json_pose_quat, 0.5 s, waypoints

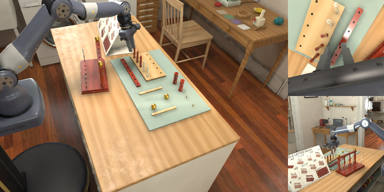R 697 146 167, 17 -20 -97, -73 -69 1, 27. Base. Camera 288 -871 891, 31 63 -71, 91 -40 4
{"arm": {"position": [0.697, 0.146, 0.167], "rotation": [0.056, 0.910, -0.393, 0.119], "gripper": 0.027}, "base": [0.000, 0.000, 0.000]}

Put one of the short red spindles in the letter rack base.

{"arm": {"position": [0.741, 0.158, 0.125], "rotation": [0.045, 0.954, -0.251, 0.157]}}
